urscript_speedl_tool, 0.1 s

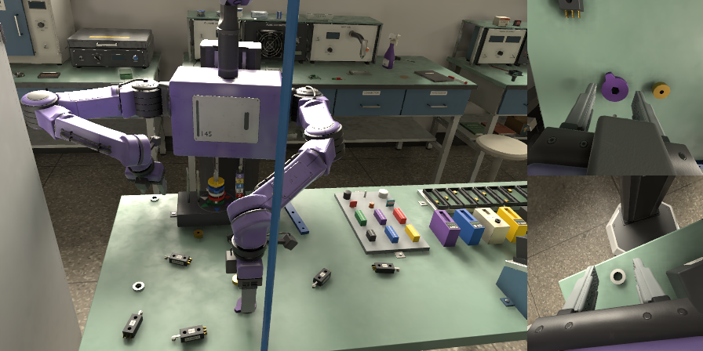R -295 660 1018, 5 87 50, 100 0 -9, 52. L -2 664 618, 0 100 0, -12 0 99, 55. Base. Camera 698, 3 51 86, 100 -5 0

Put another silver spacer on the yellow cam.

speedl(in_tool([-0.030, 0.006, 0.054, 0.00, 0.00, 0.00]), a=5) # right
rq_move(158) # right
speedl(in_tool([0.000, 0.000, 0.000, 0.00, 0.00, 0.00]), a=5) # left
rq_move(107) # left
set_base([0.000, 0.000, 0.00])
